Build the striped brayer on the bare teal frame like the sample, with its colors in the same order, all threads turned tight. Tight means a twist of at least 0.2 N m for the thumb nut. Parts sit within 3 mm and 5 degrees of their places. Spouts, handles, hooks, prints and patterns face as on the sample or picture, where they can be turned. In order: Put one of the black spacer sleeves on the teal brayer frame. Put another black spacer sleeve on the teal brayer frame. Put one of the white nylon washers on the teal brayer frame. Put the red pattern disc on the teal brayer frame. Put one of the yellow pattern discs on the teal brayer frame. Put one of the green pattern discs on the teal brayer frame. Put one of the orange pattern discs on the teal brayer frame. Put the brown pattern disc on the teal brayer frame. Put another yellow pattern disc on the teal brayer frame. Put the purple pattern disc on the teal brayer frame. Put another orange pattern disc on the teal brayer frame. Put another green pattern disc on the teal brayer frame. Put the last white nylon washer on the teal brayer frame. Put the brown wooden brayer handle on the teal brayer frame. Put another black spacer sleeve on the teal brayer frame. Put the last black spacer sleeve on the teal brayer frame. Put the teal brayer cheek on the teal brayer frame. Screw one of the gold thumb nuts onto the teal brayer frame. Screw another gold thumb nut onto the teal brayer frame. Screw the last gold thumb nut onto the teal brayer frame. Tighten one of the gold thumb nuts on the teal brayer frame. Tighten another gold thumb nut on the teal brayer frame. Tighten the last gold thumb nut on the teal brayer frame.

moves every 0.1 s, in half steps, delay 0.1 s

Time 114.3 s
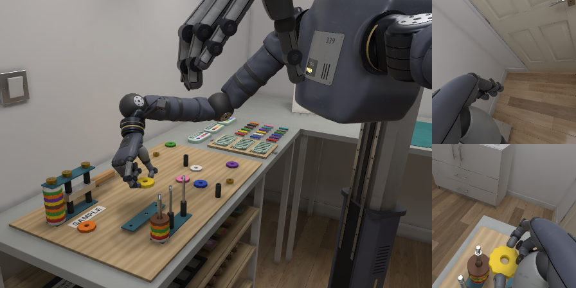C521 R462612456544588484465500406026t517519607i516575607m506545563r490542556l478542551e506581538 L509522343500600500596500529096t515512623i521394624m504394625r487393622l472396602e592524335

R534468475499464498500
R529480479500470500500
R520498484500478500500
R513516489500486500500
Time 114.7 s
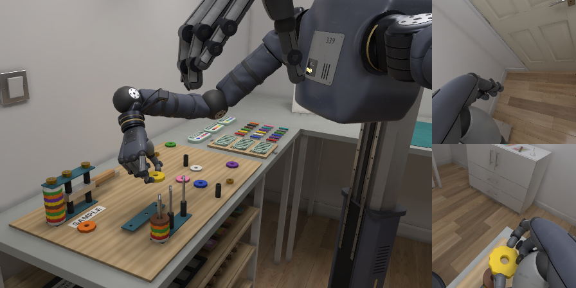C521 R469606451547588495490500400026t517519607i516575607m506545563r490542556l478542551e502578531 L509522343500600500596500529096t515512623i521394624m504394625r487393622l472396602e592524335

R509530495500492500500
R506534498500496500500
R502534499
R500524500
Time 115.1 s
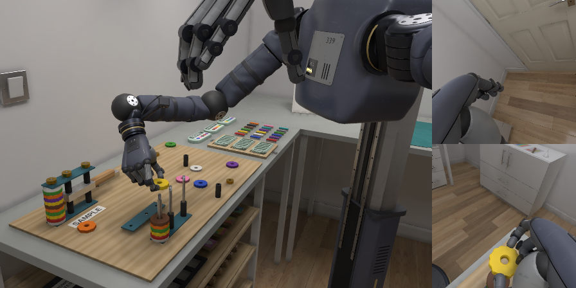C521 R471611449547588499498500400026t517519607i516575607m506545563r490542556l478542551e502578528 L509522343500600500596500529096t515512623i521394624m504394625r487393622l472396602e592524335

hold
R500502500
hold
hold
hold
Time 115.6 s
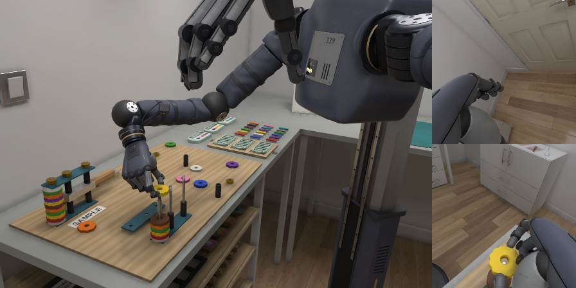C521 R471614449547588499498500400026t517519607i516575607m506545563r490542556l478542551e503579528 L509522343500600500596500529096t515512623i521394624m504394625r487393622l472396602e592524335

R500502500
R500506500
R500510500
R500512500
R500512500
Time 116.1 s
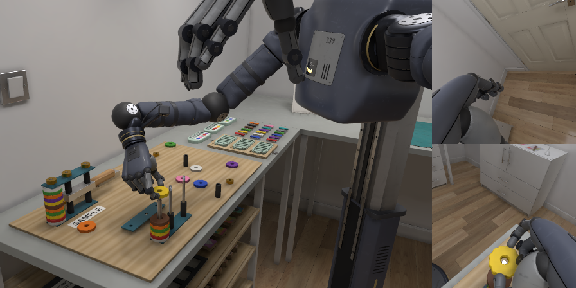C521 R471615449547588499498500400026t517519607i516575607m506545563r490542556l478542551e503579528 L509522343500600500596500529096t515512623i521394624m504394625r487393622l472396602e592524335

R500518500
R500526500
R500538500
R500546500
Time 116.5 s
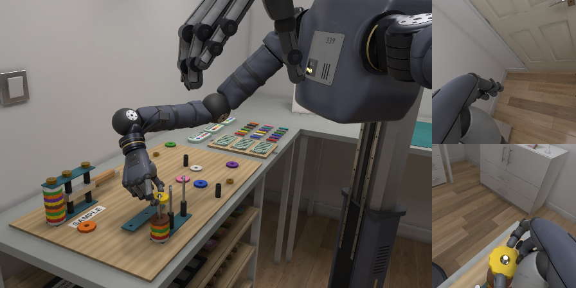C521 R471620449547588499498500400026t517519607i516575607m506545563r490542556l478542551e503580527 L509522343500600500596500529096t515512623i521394624m504394625r487393622l472396602e592524335

R502548499
R500544500
R501534502
R500522500
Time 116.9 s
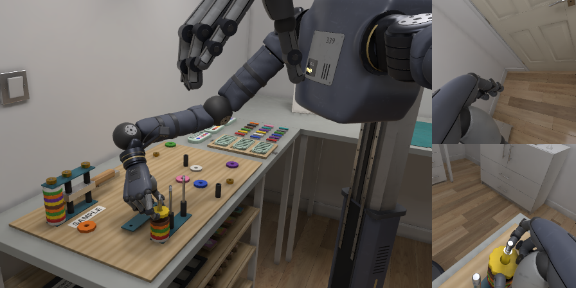C521 R471630449547588499498500400026t517519607i516575607m506545563r490542556l478542551e505581525 L509522343500600500596500529096t515512623i521394624m504394625r487393622l472396602e592524335

R500510500
R500504500
hold
hold
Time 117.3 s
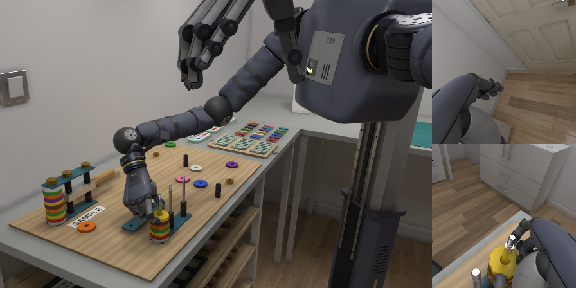C521 R471632449547588499498500400026t517519607i516575607m506545563r490542556l478542551e505582524 L509522343500600500596500529096t515512623i521394624m504394625r487393622l472396602e592524335

Rt499506499i501494499r500501500
Rt500502500i501498500
Rt500499500i500501500r500499500
Rt500498500i499502500r500499500
Rt500497502i499503502
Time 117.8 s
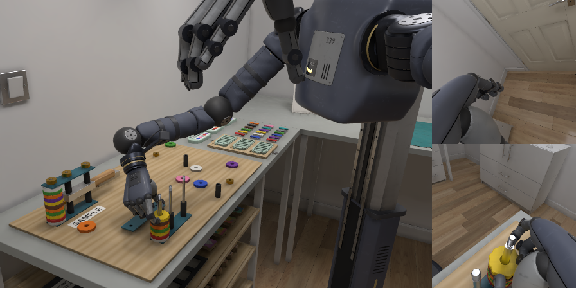C521 R471632449547588499498500400027t517519607i517576608m506545563r490543556l478542551e505582524 L509522343500600500596500529096t515512623i521394624m504394625r487393622l472396602e592524335

Rt499496503i499504504
Rt499495505i499504505m500499505r500500503l500498503
Rm500499506r500499503l500499503
Rt499498502m500500506r500499507l501498506
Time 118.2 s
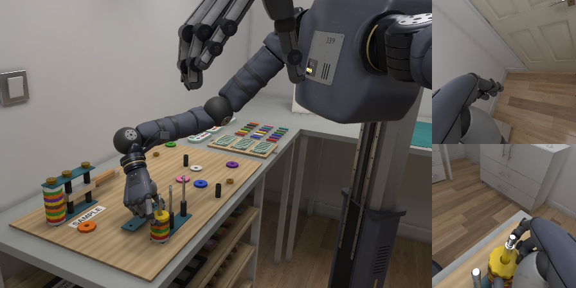C521 R471632449547588499498500400034t516514610i515581612m506544564r490542557l478541551e505582524 L509522343500600500596500529096t515512623i521394624m504394625r487393622l472396602e592524335

Rm500500506l501499503
R500496500m500500505
R500482500m500500504r500500502l500500502
R500464500r500500502
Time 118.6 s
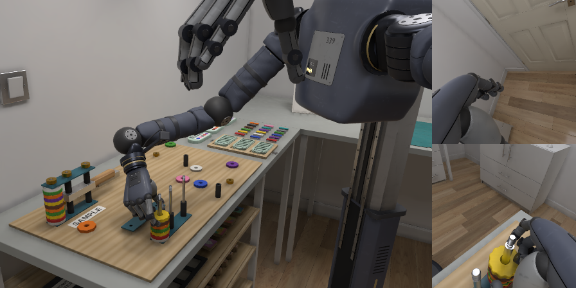C521 R471632449547588499498500400036t515512612i515582613m506544571r490541563l478539556e505582524 L509522343500600500596500529096t515512623i521394624m504394625r487393622l472396602e592524335

R500444500r500500502
R501428502l501500502
R503418508
R505416513
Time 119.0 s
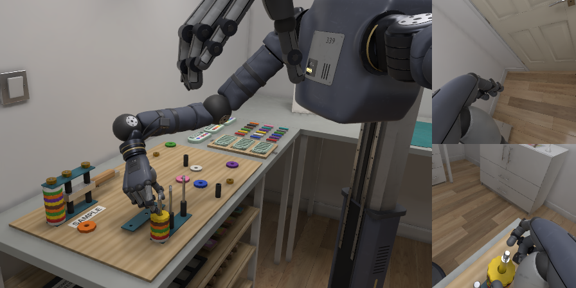C521 R471621449546589499498500400036t515512612i515582613m506544574r490541565l478539558e504580527 L509522343500600500596500529096t515512623i521394624m504394625r487393622l472396602e592524335

R511428526e490490537
R516446541499502498500e500496549
R526472561
R531494576499502498500
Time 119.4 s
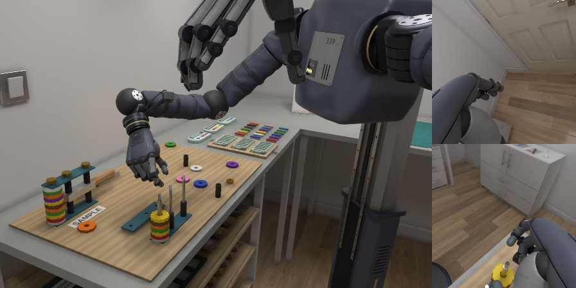C521 R473606454546589499497500400036t515512612i515582613m506544574r490541566l479539559e503579535 L509522342500600500596500529096t515512623i521394624m504394625r487393622l472396602e592524335

R537512589502504499500
R540522596500504500500
R541528598499504498500
R541528598499504498500
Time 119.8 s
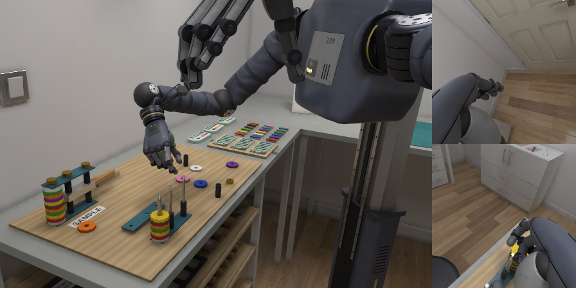C521 R481607472546589497494500400036t515512612i515582613m506544574r490541566l479539559e512581552 L509522343500600500596500529096t515512623i521394624m504394625r487393622l472396602e592524335

R541528598
R541528598502502499500
R541528600502504499500
R541528600500504500500
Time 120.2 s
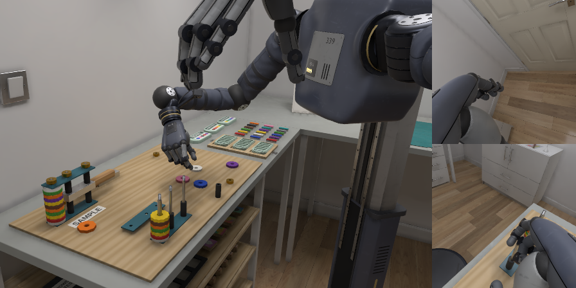C521 R490613493547588496492500400036t515512612i515582613m506544574r490541566l479539559e525579571 L509522343500600500596500529096t515512623i521394624m504394625r487393622l472396602e592524335

R543528599500504500500
R541528598
R541526598499504498500
R541528598499504498500
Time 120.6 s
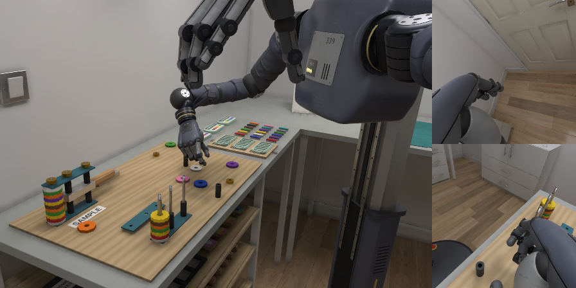C521 R499619514546589495489500401036t515512612i515582613m506544574r490541566l479539559e540571587 L509522343500600500596500529096t515512623i521394624m504394625r487393622l472396602e592524335

R541528598502504499500e561456542
R541528598502504499500
R543528597
R543528599502502499500
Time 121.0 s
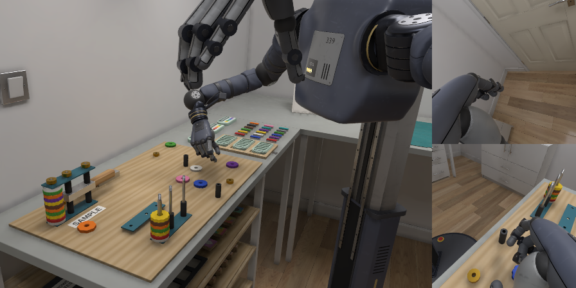C521 R508624535546588493485500401036t515512612i515582613m506544574r490541566l479539559e553561596 L509522343500600500596500529096t515512623i521394624m504394625r487393622l472396602e592524335

R541528600502504499500
R541528598
R541526594499502498500
R537528587500504500500
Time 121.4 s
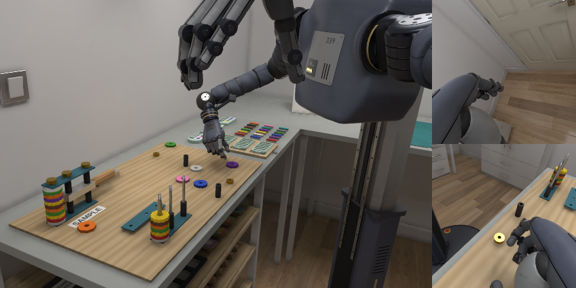C521 R517630556546588492483500402036t515512612i515582613m506544574r490541566l479539559e564556600 L509522343500600500596500529096t515512623i521394624m504394625r487393622l472396602e592524335

R528534562
R516540535
R505540513
R499532503
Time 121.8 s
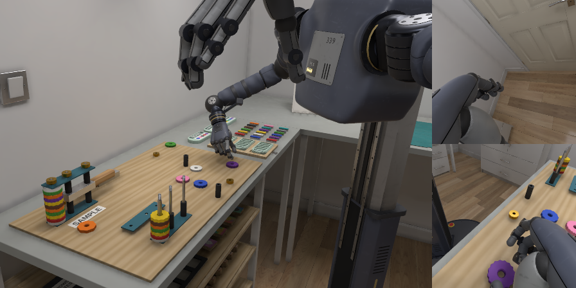C521 R523637569546589490481499402036t515512612i515582613m506544574r490541566l479539559e569556599 L509522343500600500596500529096t515512623i521394624m504394625r487393622l472396602e592524335

R500518500
hold
R500500500
hold
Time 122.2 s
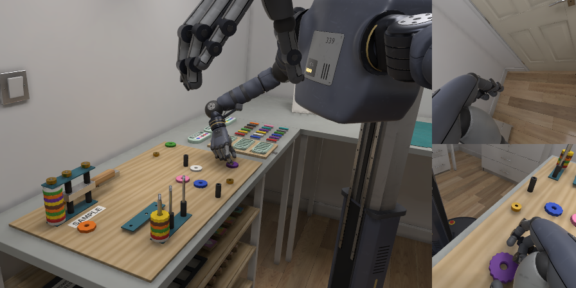C521 R523642570546588491481500402036t515512612i515582613m506544574r490541566l479539559e568559598 L509522343500600500596500529096t515512623i521394624m504394625r487393622l472396602e592524335

Rt500499500
R497512499
R497522499
R499526498
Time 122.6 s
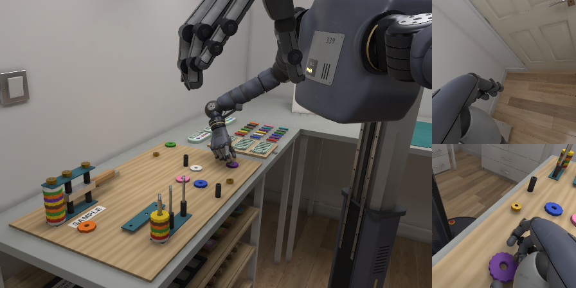C521 R523642570546588491481500402036t515512612i515582613m506544574r490541566l479539559e567559598 L509522343500600500596500529096t515512623i521394624m504394625r487393622l472396602e592524335

R500522500
R500514500
hold
hold
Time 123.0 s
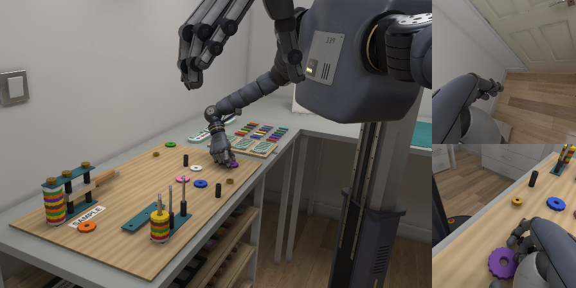C521 R523647569546588491481500402037t516511612i515582613m506544574r490541566l479539559e566562596 L509522343500600500596500529096t515512623i521394624m504394625r487393622l472396602e592524335

hold
Rt499505496i500496495
Rt500506495i501495495
hold
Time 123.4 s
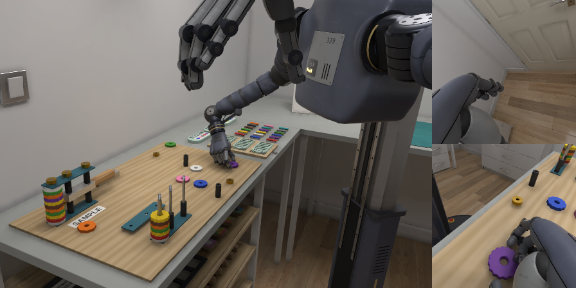C521 R523647570546589491481500402033t516514610i515579610m506544574r490541566l479539559e566562596 L509522343500600500596500529096t515512623i521394624m504394625r487393622l472396602e592524335

Rt500504498i500496499
Ri500499499
Rt500503499i500497499
Rt501506499i501494498m500500497r500500497l500500498
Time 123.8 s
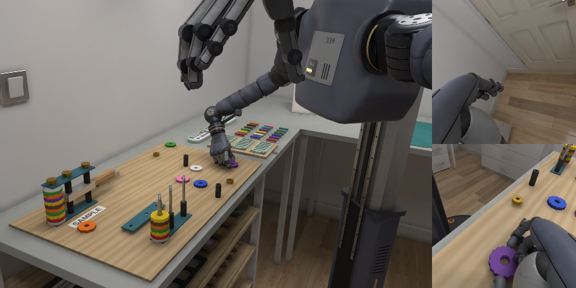C521 R523647569546588491481500402028t516517607i516577608m506544574r490541566l479539559e566562596 L509522343500600500596500529096t515512623i521394624m504394625r487393622l472396602e592524335

Rt501508499i501491498
Ri501492498m500500497r500500497l501500497
Rt500509498i501491498m500500497r500500497
R500498500i501492498m500500497l501501498
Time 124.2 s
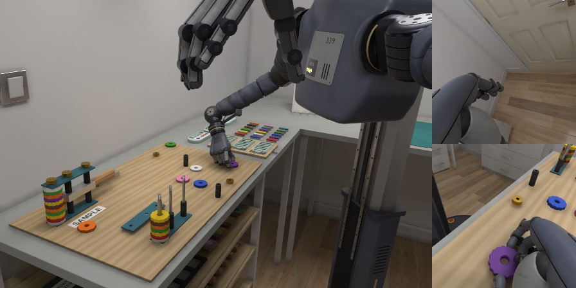C521 R523647569546588491481500402027t516518607i516575607m506544571r490540563l479539557e566562596 L509522343500600500596500529096t515512623i521394624m504394625r487393622l472396602e592524335

R499484498m500500497r500500497l500500498
R497470491500502500500m500500497l500500498
R488464472500510500500m500500497r500501497l500500498
R478464450499516498500
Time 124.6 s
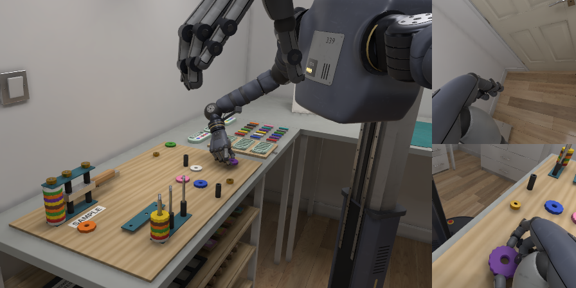C521 R522643568546588490480500402026t516518607i516575607m506544567r490540560l479540554e567560597 L509522343500600500596500529096t515512623i521394624m504394625r487393622l472396602e592524335

R470464428499522498500t501508498m500500497r500501498l500501498e507496502
R465466413500528500500e506500500
R461464406500530500500m500501498r500501498
R458464405500530500500
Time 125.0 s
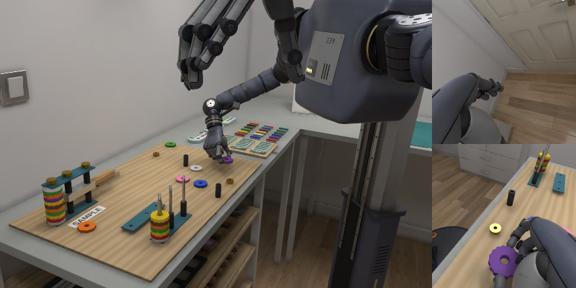C521 R515636552544588483463500407026t516518607i516575607m506544563r490541557l478541552e569559597 L509522343500600500596500529096t515512623i521394624m504394625r487393622l472396602e592524335

R458464405498530501500l500501499
R460464404498530501500
R460462404500532500500
R460464404500532500500
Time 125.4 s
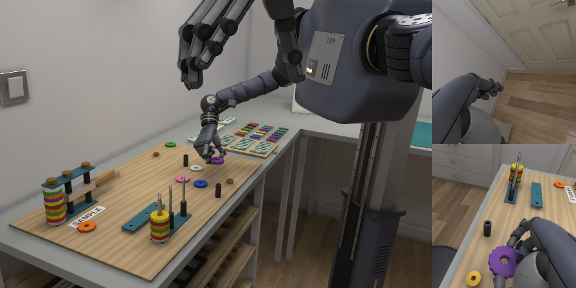C521 R506628531539588474444500417027t516518607i516575607m506545563r490542556l478542551e567562596 L509522343500600500596500529096t515512623i521394624m504394625r487393622l472396602e592524335

R462464403498530501500
R462464403498530501500
R460462404500532500500
R460462404500532500500e472560450
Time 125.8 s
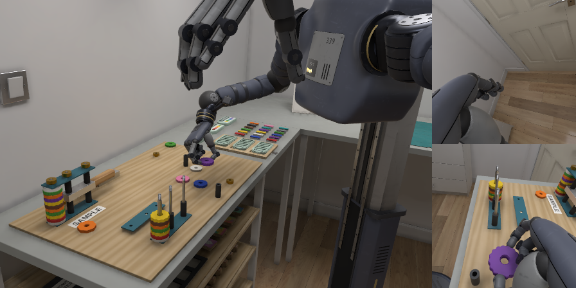C521 R497620510533588466427500432027t516518607i516575607m506545563r490542556l478542551e562568593 L509522343500600500596500529096t515512623i521394624m504394625r487393622l472396602e592524335

R460464404500530500500e474574433
R462464403500530500500
R460464404500532500500
R460464404501532502500
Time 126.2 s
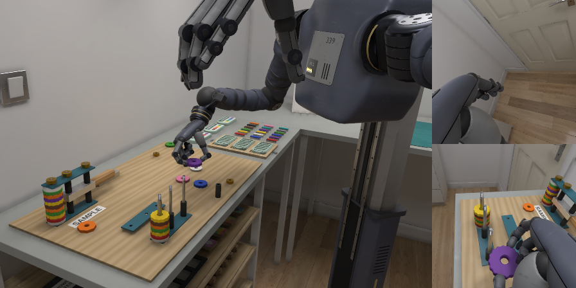C521 R488613490524588460414501449027t516518607i516575607m506545563r490542556l478542551e555582579 L509522343500600500596500529096t515512623i521394624m504394625r487393622l472396602e592524335

R460462404501530502500
R460462404500530500500
R460464404500530500500
R462468405500530500500
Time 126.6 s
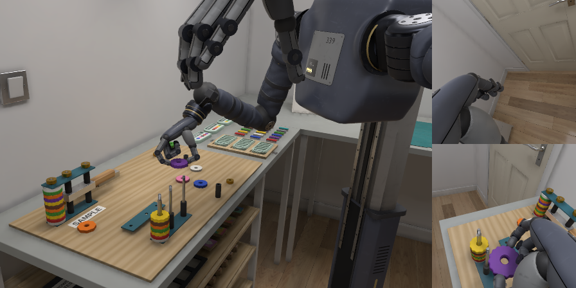C521 R479605469515588455405501470027t516518607i516575607m506545563r490542556l478542551e545595556 L509522343500600500596500529096t515512623i521394624m504394625r487393622l472396602e592524335

R469480418501526502500
R474496433501522502500e469504437
R482514453500516500500e477498470
R486528471498510501500e484496491
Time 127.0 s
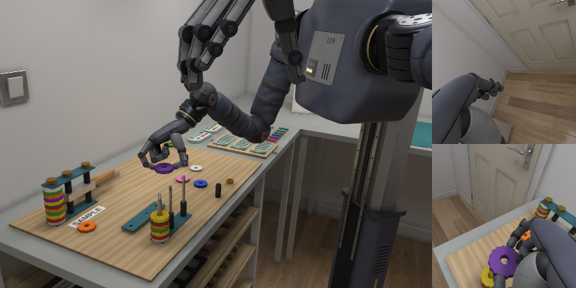C521 R472602452506588454401500487027t517518607i516575607m506545563r490542556l478542551e537598535 L509522342500600500596500529096t515512623i521394624m504394625r487393622l472396602e592524335

R491540482498506501500e493498509
R494546489e500500513
R498540494500502500500e509502507
R500532500
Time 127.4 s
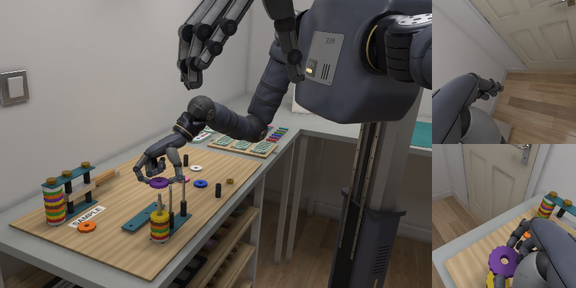C521 R470610448504588453400500491027t517518607i516575607m506545563r490542556l478542551e535598535 L509522343500600500596500529096t515512623i521394624m504394625r487393622l472396602e592524335

R501518502
hold
hold
hold
R502498499
